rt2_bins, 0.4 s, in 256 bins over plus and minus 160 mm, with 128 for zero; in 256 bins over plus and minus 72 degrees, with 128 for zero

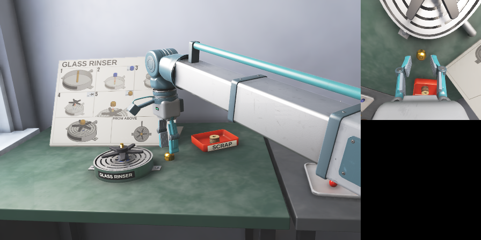R 804 -245 43, 0 0 -100, 93 -37 0, 46. Base. Camera 270 370 362, 59 -75 -29, -79 -61 -6

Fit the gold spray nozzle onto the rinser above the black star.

0 128 128 118 128 128 128 133 128 128 128
